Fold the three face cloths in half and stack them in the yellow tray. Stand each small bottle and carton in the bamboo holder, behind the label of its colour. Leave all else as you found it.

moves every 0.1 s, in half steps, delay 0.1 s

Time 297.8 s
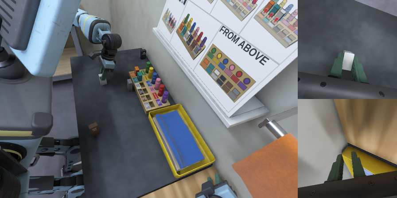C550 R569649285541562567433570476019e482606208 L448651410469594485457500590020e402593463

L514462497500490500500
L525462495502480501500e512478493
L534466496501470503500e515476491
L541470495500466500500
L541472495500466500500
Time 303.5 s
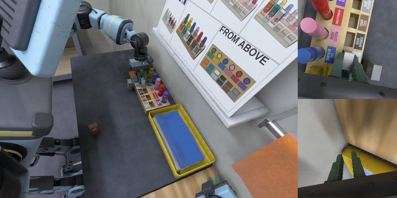C550 R569649285541562567433570476019e482606207 L504650403512594468406500467026e427588450

hold
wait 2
L500492500
L501482503
L500470504
L497462505500498500503
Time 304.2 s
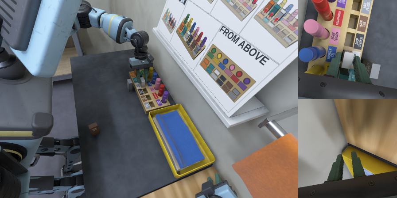C550 R569649285541562567433570476019e482606207 L504647404512594468406500467030e426587450

L487462501
L476470496497500501500
L460484491494500498500
L448494488491498496506
L445500489491498496500
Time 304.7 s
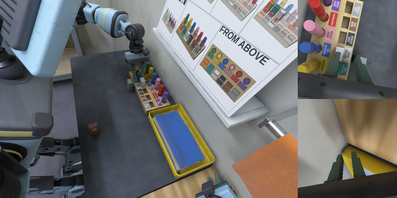C550 R570649285541562567433570476019e482606207 L497640403513593465406500466038e421584453

L450504489492500497500e457504522
L465514492496500500500
L480522494497500501500
L491530496
L497532498
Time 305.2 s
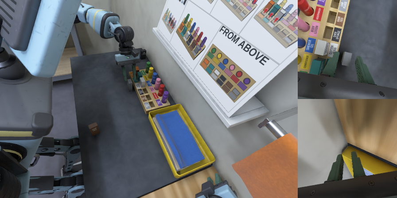C550 R569649285541562567433570476019e482606207 L488643401515591461406501465039e411586459

L498532499
L500530500
L500524500
L500516500
L500510500
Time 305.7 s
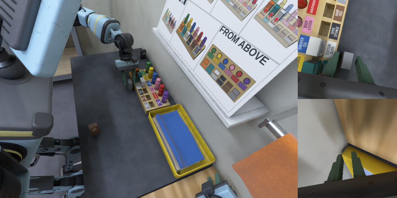C550 R569649285541562567433570476019e482606207 L487651401515591461406500465039e412590459

hold
hold
L500498500500500500496
hold
L500500500500500500496
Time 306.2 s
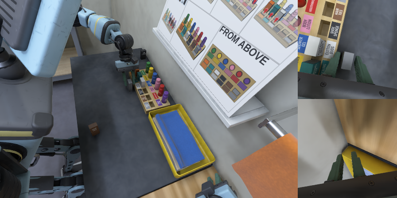C550 R569649285541562567433570476019e482606207 L487652401515591461406500465035e412590459

hold
L500500500500500500496
hold
L500500500500500500496
hold
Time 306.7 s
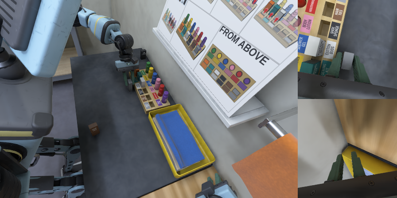C550 R569649285541562567433570476019e482606207 L487652401515591461406500465022e412590459

L500500500500500500496
hold
L500500500500500500496
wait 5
L500494500
L501484498
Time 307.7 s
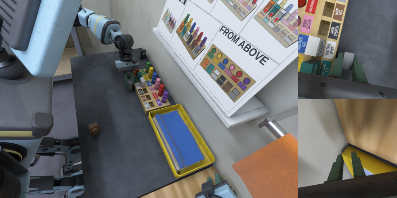C550 R569649285541562567433570476019e482606207 L487652401515591461406500465020e412590459

L503474492
L505466484e507476493
L511464472
L518468461
L527476458
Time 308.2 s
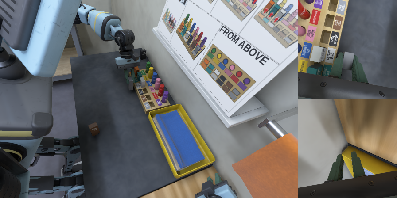C550 R569649285541562567433570476019e482606208 L489644396515591461406500465020e414586458

L536482454498502499500
L544492454
L549498453500500500500
L554500454
L554500454e553494455
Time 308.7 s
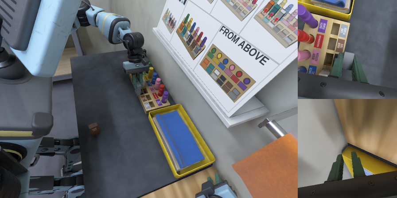C550 R569649285541562567433570476019e482606208 L500640383514591460406500466020e427584449

L551500457e548494455
L549500460
L545504467
L537504476
L526504486
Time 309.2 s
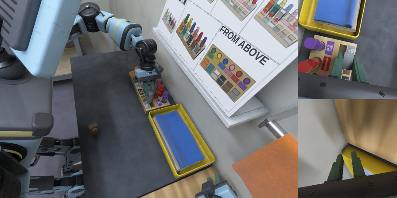C550 R570649285541562567433570476019e482606207 L514641372514591460406500466020e440584437

L514504493
hold
hold
hold
L503500499
L505502496
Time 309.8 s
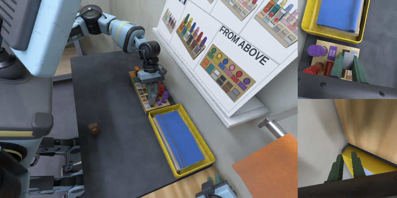C550 R569649285541562567433570476019e482606207 L516641371515591460406500466020e443585434

L504506493
L503508495
L502508497
L501510498
L500510500
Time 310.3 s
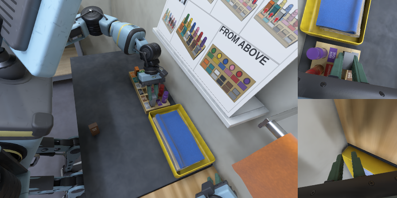C550 R569649285541562567433570476019e482606207 L517643369515591460406500466020e444586433

L500510500
L500510500
L500512500
L500512500
L500510500
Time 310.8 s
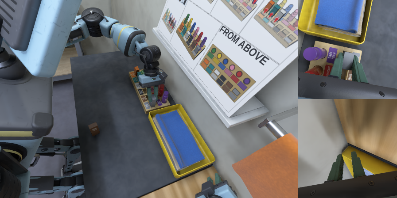C550 R569649285541562567433570476019e482606207 L517646369515591460406500466020e444588433

L500508500
L500510500
L500508500
L500506500
L500504500
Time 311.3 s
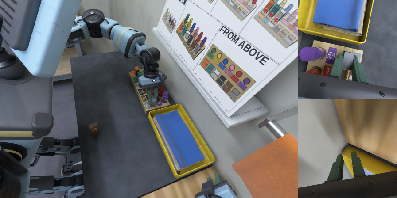C550 R569649285541562567433570476019e482606207 L517648369515591460406500466020e445589433

L500504500
L500504500
L500504500
L500504500
L499504502
hold
L500506500
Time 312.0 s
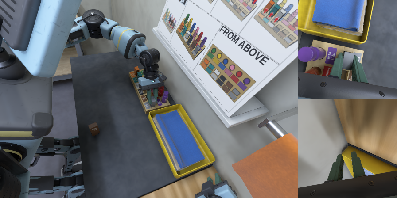C550 R569649285541562567433570476019e482606207 L517650369515591460406500466020e445590433

L500500500
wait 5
L500500500500500500510
hold
hold
hold
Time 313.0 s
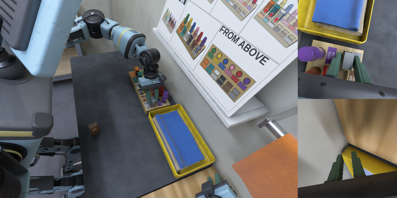C550 R569649285541562567433570476019e482606207 L517650369515591460406500466030e445590433

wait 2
L499492502
L498484503
L497472505503502499500
L492464502503504499500
L477466495500506500500
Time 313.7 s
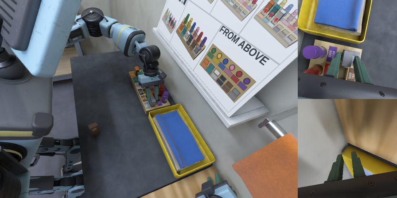C550 R569649285541562567433570476019e482606207 L517645370514591461406501467030e444588433

L463476488500510500500
L449484479500516500500
L442492472499520502500
L443496470499524502500
L447496468500530500500e496494502
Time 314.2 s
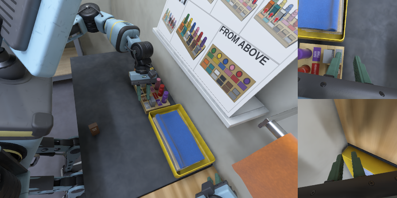C550 R569649285541562567433570476019e482606207 L504640365509591459402501480030e440584437

L448496466500534500500
L451496469499536502500
L451498469501536503500
L452498467502536501504
L454498468500536500500
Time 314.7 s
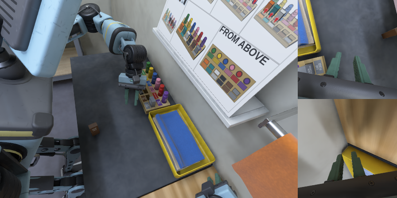C550 R569649285541562567433570476019e482606207 L491639356495591459401500513030e441584436

L453498470499536502500
L451498469499536502500e513500484
L452498467500536500500e512492482
L454496468500536500500
L453498470499536502500
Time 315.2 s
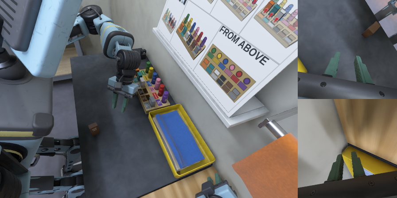C550 R569649285541562567433570476019e482606207 L477638347481591463411500546034e444584432

L455498471500536500500
L452498471502536501500
L453496470500536500500
L455498471499536502504
L454500472499534502500e517498470
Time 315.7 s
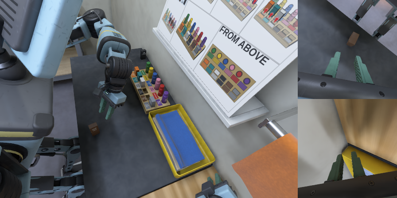C550 R569649285541562567433570476019e482607207 L464638339470591472432500573034e449585426

L457502475500530500500
L459506478500522500500
L464512482502512501500
L474512488500506500500
L483510494
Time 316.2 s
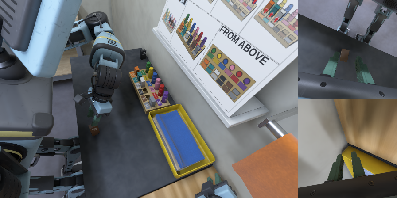C550 R569649285541562567433570476019e482606207 L453639333464591480449499586038e452585419

hold
hold
L500500500
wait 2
L501504498
L504508498
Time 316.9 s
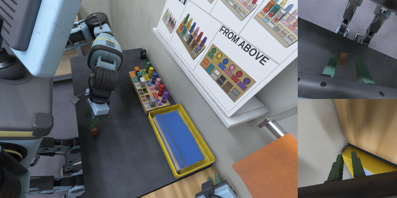C550 R569649285541562567433570476019e482606207 L452640333464591479449500586038e453586419

L505516496499498502500
L506524494
L505530496
L504530498e503512499
L501530498500498500500e502506497
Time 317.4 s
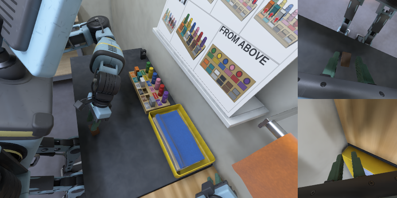C550 R569649285541562567433570476019e482606207 L453646331464591478449500586038e454590418

L498528499e502512501
L499520502e501512503
L500512500
L500504500
hold
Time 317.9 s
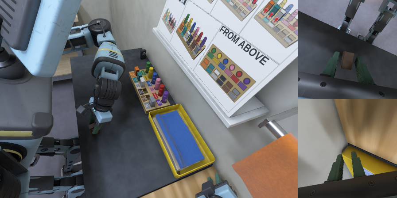C550 R570649285541562567433570476019e482606207 L453652331464591478448500585038e454592418

L500500500
L500500500500500500496
hold
L500500500500500500496
hold
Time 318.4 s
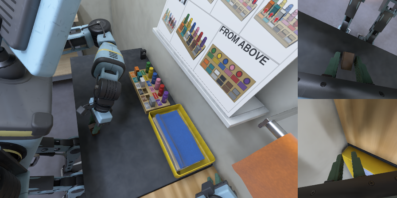C550 R569649285541562567433570476019e482606208 L453652331464591478448500585030e454592418

L500500500500500500496
hold
L500500500500500500496
hold
L500500500500500500496
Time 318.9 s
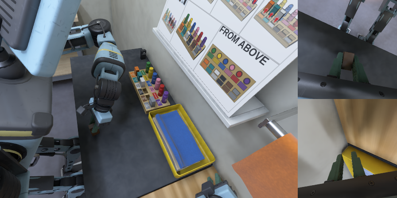C550 R569649285541562567433570476019e482606208 L453652331464591478448500585022e454592418

hold
L500500500500500500496
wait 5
L500492500
L502482501
L506472506500496500500
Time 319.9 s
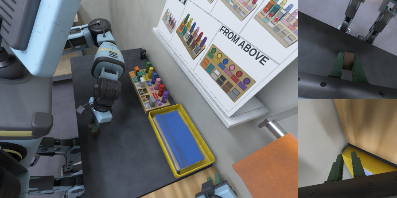C550 R569649285541562567433570476019e482606208 L453651331464591478448500585020e454592418

L513466513500490500500
L521468523500482500500
L530474531500474500500
L536478537500468500500
L536480540500466500500e470484543
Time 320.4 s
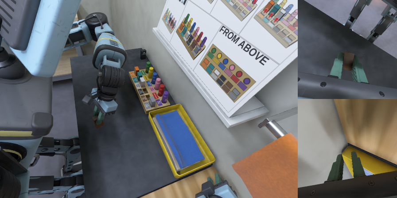C550 R569649285541562567433570476019e482606208 L459643337468591472435500576020e450588424

L536484540500466500500e470482540
L536486540500466500500
L537492538500466500500
L540498538500464500500
L538500537501464498500
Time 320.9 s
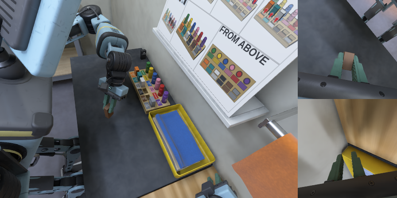C550 R569649285541562567433570476019e482606207 L469639348478590463414500550020e443585435

L537498535501466498500
L537500535500466500500
L539502535500466500500
L538500537500466500500
L537500535500466500500e480490516
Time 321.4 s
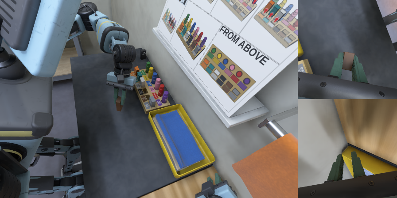C550 R569649285541562567433570476019e482606207 L480639358492591458402500519020e436585441

L538500537500466500500
L538500537500466500500
L539500539501466498500
L537500538501466498500
L538500537500468500500
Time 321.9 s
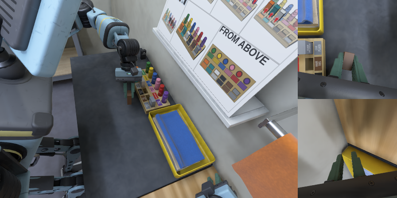C550 R569649285541562567433570476019e482606207 L490639369506591458401500487020e432584445

L541502536500470500500
L545502529500478500500
L550502525500488500500e515502488
L552504522e521502482
L552504519
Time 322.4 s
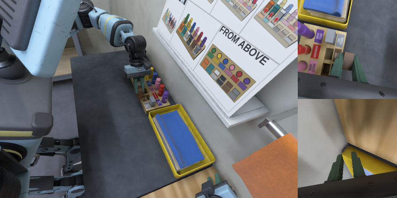C550 R569649285541562567433570476019e482606208 L502640377514590460406500467020e432584445

L547504516
L537506512501498498500
L525506509
L514504504
L506502502
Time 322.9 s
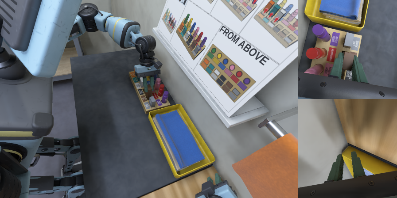C550 R570649285541562567433570476019e482606207 L513641381515591460406500466020e437586441

hold
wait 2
L500502500
L498504499
L499508497502500501500
L499510497
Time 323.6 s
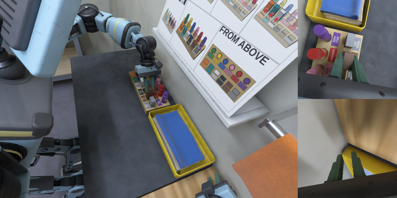C550 R569649285541562567433570476019e482606207 L513642381515591460406500466020e438587441

L500512500
L500512500
L500510500
L500510500
L500510500
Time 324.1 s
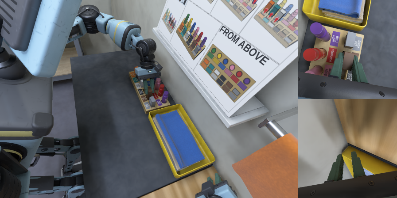C550 R569649285541562567433570476019e482606207 L513645380514591461406500466020e438588440

L500512500
L500512500
L500510500
L500508500
L500508500
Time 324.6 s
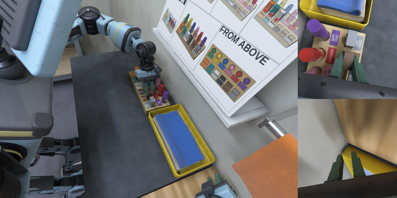C550 R569649285541562567433570476019e482606207 L513648380514591461406500466020e438589441

L500506500
L500504500
L500504500
hold
L500504500
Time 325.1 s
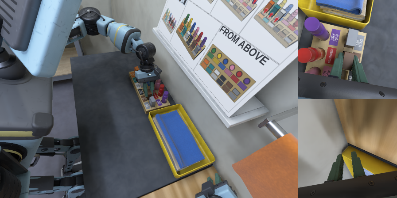C550 R569649285541562567433570476019e482606207 L513649380514591461406500466020e438590441

hold
L500504500
hold
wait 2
L500504500499500502510
hold
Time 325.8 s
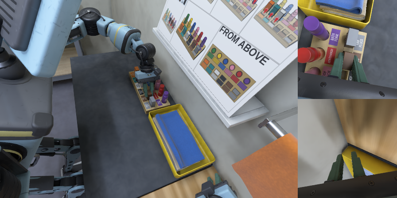C550 R569649285541562567433570476019e482606207 L513650381514591461406500466020e438591441

hold
hold
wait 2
L499492502
L499482502
L498468503501500498500
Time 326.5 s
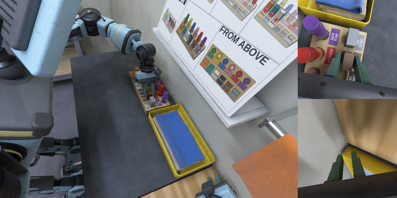C550 R569649285541562567433570476019e482606207 L513650381514591460406499466030e438591441

L496460509
L491460521500494500500
L484464532498486499500e469472523
L474470548498480499500
L469474559498474499500
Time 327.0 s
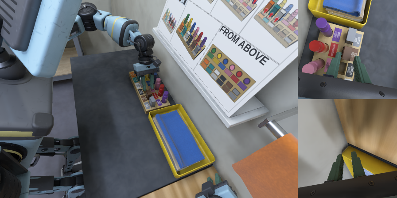C550 R570649285541562567433570476019e482606207 L511640385517591461408501461030e434585444

L468480565498470499500
L471484567498468499500
L477490566498468499500
L482494565498466499503
L484498566498464499500
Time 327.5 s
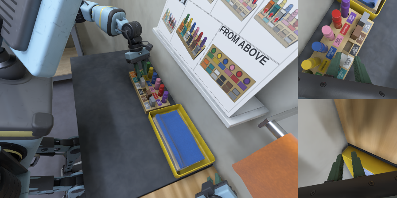C550 R569649285541562567433570476019e482606207 L503635403529590466422501437030e417583455

L485500564498464499500e455494518
L484500566498464499500
L484500566500466500500
L484500566500464500500
L484498566499464497500
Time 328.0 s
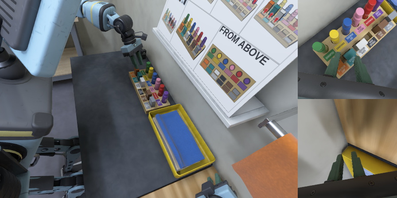C550 R569649285541562567433570476019e482606207 L499635421540589477448501415033e404583461

L484500566499464497500
L484500566498464499505
L484498566498464499500
L486500567501464498500
L493502567501464498500
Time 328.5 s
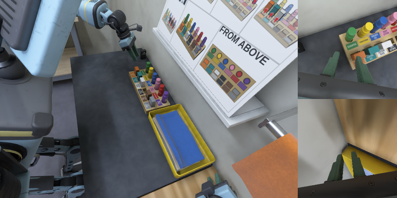C550 R569649285541562567433570476019e482606207 L494634439547588491481500402038e393585464

L501504569500464500500
L511506569500464500500
L519508570500464500500
L521508571500464500500
L521508571500464500500
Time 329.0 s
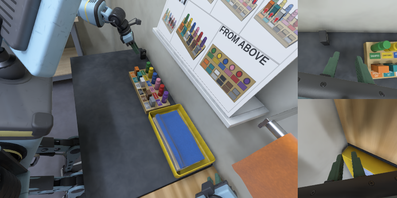C550 R569649285541562567433570476019e482606207 L495635459548587507515500401038e392586465

L522510566502466501500
L523510560503470499500
L525512547501480498500
L525514535500490500500
L520510520500496500500
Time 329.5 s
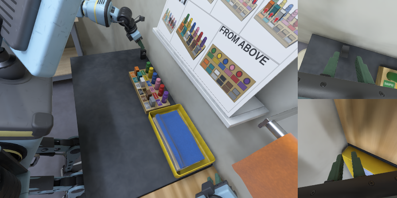C550 R569649285541562567433570476019e482606207 L501638475544587521542500409038e400587463

L513506509
L507502504
hold
hold
L499504497
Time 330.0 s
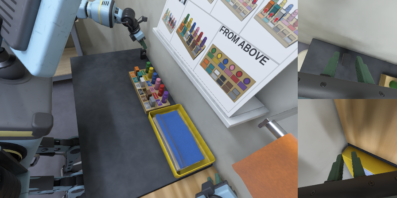C550 R569649285541562567433570476019e482606207 L505640478544587521544500410038e403587462

L499510497
L499520497502502501500
L501526498
L501530498500502500500
L501530498
